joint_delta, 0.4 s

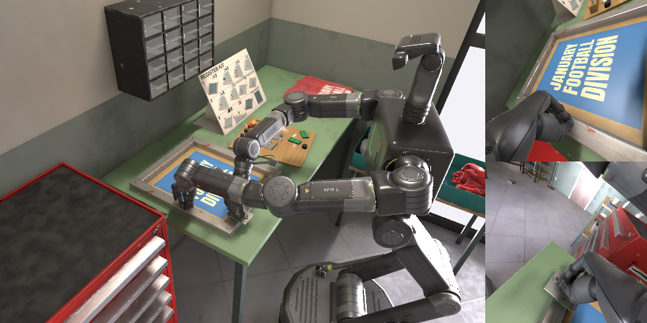R joints 78 13 -90 76 96 -50 -19, 461 97 57, -14 3 -99, 21 98 0, 0, tips 11 46 122, 20 46 122, 4 58 125, -13 52 121, -28 53 110. L joints 76 6 -66 26 82 -65 -48, 654 96 40, -7 15 -99, -49 85 16, 0, tips 12 -44 123, 21 -45 123, 5 -48 124, -12 -51 122, -28 -88 110. Torso joints 288. Base. Camera 336 986 975, 12 -78 -61, -98 -19 5

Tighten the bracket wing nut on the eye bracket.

R545518425605240568992500t513532480i500487492m501485492r501494497l500500500 L489494500481502505486501t509461475i498518489m500510495r500500500l500501500 T499 B500500500
